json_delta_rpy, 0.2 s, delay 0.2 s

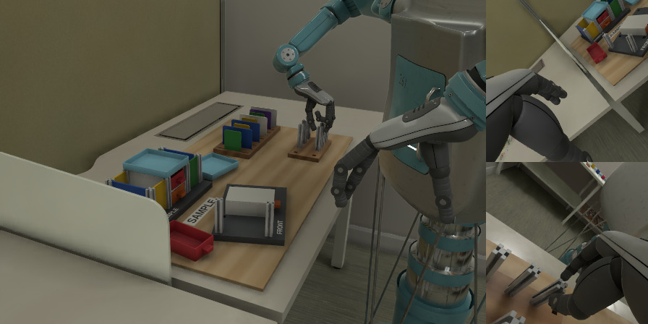R 196 -405 845, -6 5 -100, -75 66 8, 12, tips 15 28 124, 16 66 125, 6 44 74. L 329 362 1022, 0 0 -100, -87 50 0, 96, tips 15 12 123, 21 -106 124, 4 -106 125. Base. Camera 561 808 1278, -11 -91 -40, -99 11 2

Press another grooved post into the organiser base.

{"right": {"position": {"x": 0.0, "y": -0.1, "z": -0.3}, "grip": 0.09, "thumb": {"thumb_x": 0.0, "thumb_y": 3.1, "thumb_z": 0.0}, "index": {"index_x": 0.1, "index_y": -3.0, "index_z": 0.0}}}
